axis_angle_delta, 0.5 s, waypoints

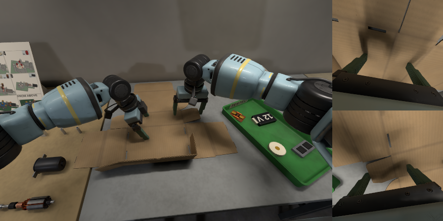R 605 -138 37, 0 4 -100, 0 100 4, 102. L 563 42 17, 0 -35 -94, 100 0 0, 108. Base. Head -5 46. Camera 177 -8 497, 69 -6 -72, -9 -100 0

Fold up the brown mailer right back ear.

right position: 0.0 3.7 3.3; rotation: 0.94 0.10 0.32 1.6; gripper: 10.0
left position: -0.2 -0.2 -1.3; rotation: 0.11 -0.98 0.15 0.5; gripper: 11.0
base: 0.0 0.0 0.0
